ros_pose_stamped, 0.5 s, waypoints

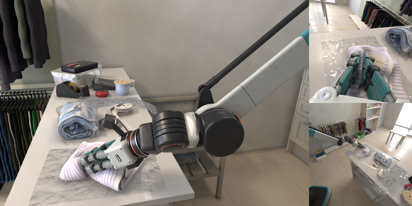R 587 -817 54, 12 -84 -53, -98 -17 6, 12. Camera 967 -387 429, -79 -50 -36, -54 84 1
pose: {position: {x: 0.5867, y: -0.8172, z: 0.0539}, orientation: {x: 0.679, y: -0.552, z: 0.354, w: 0.329}}
gripper: {position: 0.0117}

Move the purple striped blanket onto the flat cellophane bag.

pose: {position: {x: 0.5949, y: -0.8209, z: 0.0543}, orientation: {x: 0.662, y: -0.570, z: 0.347, w: 0.341}}
gripper: {position: 0.0068}
